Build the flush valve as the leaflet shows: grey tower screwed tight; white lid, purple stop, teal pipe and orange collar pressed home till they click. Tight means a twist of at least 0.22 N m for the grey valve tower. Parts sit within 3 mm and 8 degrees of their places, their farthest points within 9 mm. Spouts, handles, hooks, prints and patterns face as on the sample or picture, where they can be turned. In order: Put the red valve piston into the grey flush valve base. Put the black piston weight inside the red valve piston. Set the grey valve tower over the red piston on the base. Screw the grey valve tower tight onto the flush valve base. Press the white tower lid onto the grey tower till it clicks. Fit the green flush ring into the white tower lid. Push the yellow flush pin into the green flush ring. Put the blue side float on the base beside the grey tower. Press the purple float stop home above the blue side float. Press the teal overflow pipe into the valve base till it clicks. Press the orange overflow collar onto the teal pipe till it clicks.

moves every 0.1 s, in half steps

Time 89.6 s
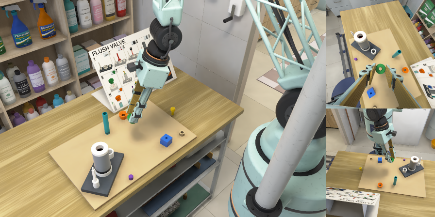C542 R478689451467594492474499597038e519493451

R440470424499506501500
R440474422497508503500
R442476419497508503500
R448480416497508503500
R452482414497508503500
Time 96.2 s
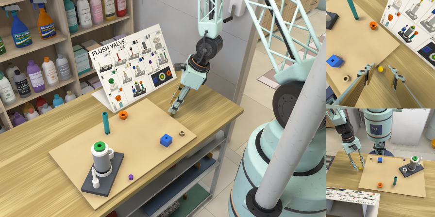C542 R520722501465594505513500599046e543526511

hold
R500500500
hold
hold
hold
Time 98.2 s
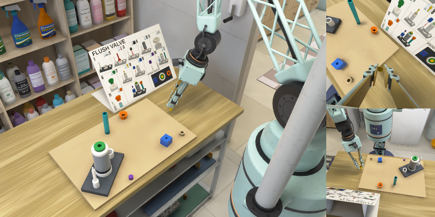C542 R516714500465594504512500599019e543516502

R424450449500494500500
R420462439501492501500
R420464430500492503500
R427464426497492503500
R430466423497492503500
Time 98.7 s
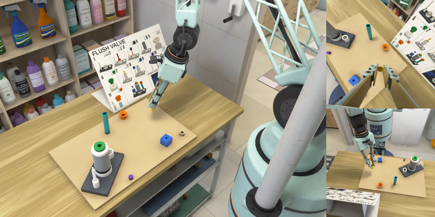C542 R495702483467594503506499600019e527504477

R433466420497492503500
R434466419497492503500
R435466417497492503500
R438468417497492503500
R440466416497492503500
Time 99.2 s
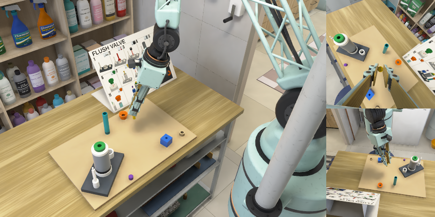C542 R477692461466594501499499600019e517495452

R445466413497492503500
R447466412497492503500
R451466407497492503500
R455466406497492503500
R461464406497490503500
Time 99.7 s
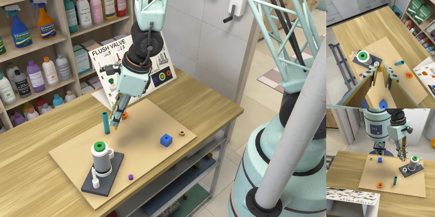C542 R463682436466594499493499600019e515487427

R461466409496490501500
R461468414496492501500
R465482435496494501500
R476506462
R487520485497496503500
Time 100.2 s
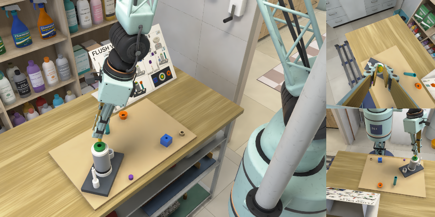C542 R454676416466594497487499599020e516484411

hold
R501504501499500501500
hold
hold
hold
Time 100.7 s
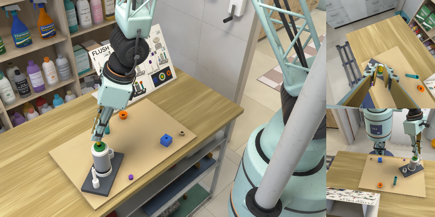C542 R453678415465594495487500599019e514485412

hold
R500504500
R503510500
R501512501
R501512501
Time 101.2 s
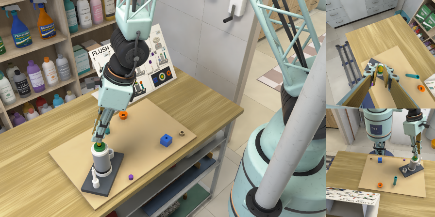C542 R453679415465594495487500599020e513486413

R500514500
R500518500
R500524500
R500528500
R500526500
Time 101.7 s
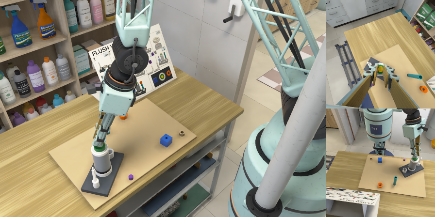C542 R454685416466594495487500599020e507491414

R500518500
R500508500
hold
hold
R500502500500500500540
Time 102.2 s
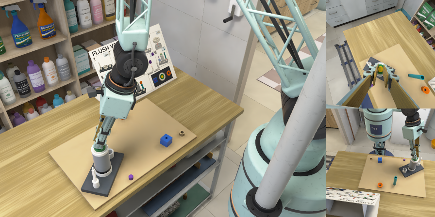C542 R454687416465594495487500599019e504492415

hold
hold
hold
hold
hold
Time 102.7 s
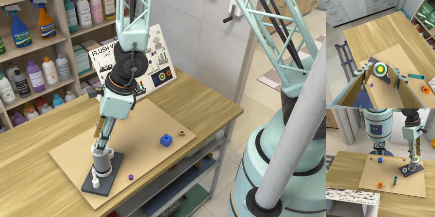C542 R454688416465594495487500599060e504492415

hold
hold
R500496500
R504488501
R517486505501496496500
R534492517503492491500
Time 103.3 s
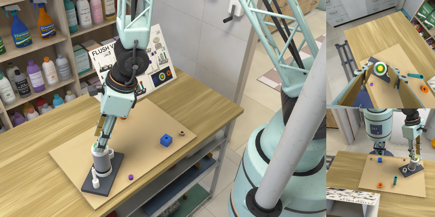C542 R455686416466594495485500599060e507491415

R547508529505488486500
R560526539510482479500
R566536542511478474500
R567538543511478474500
R567538543514478474500
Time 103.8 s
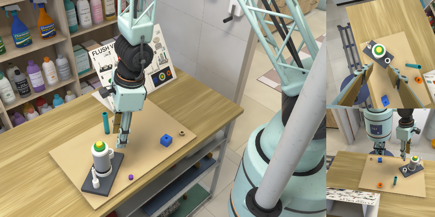C542 R471692426484599498468497595060e506492421

R563538542515476476500
R561536540515476476500
R561536540515476476500
R560536539517476477500
R558534538517474477500
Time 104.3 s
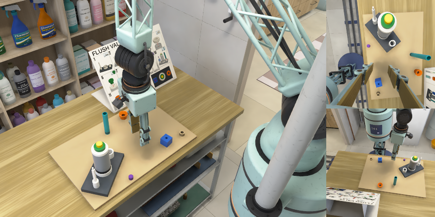C542 R488702437504600508446495584060e498500426

R558534538517474477500
R558534538517474477500
R557534536515474479500
R560534536514472480500
R551534533511476483500
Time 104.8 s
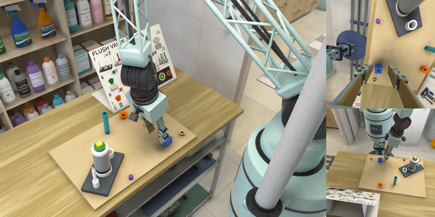C542 R503711447518596522426498567060e486511429

R538534526510484487500
R524528515507490493500
R510516507
hold
hold
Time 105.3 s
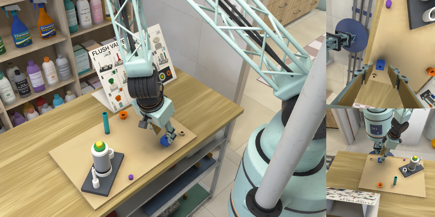C542 R509716451521594528421500561060e480519431

hold
R503510503
R507522507
R510534510
R511538511500498500500
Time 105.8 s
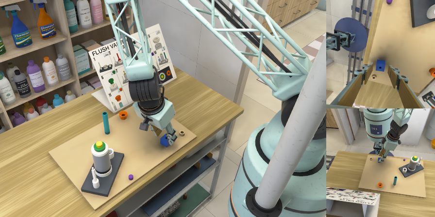C542 R510720452521594528421500561060e477524434

R509530508
R506518506
hold
R500502500
hold
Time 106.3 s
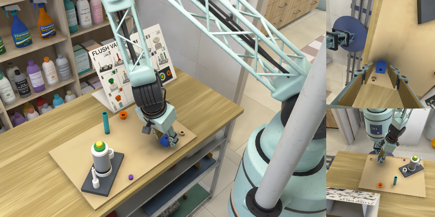C542 R512725454521594528420500560060e474530437

R500500500
R500500500500500500460
R500500500500500500460
R500500500500500500460
hold
R500500500500500500460
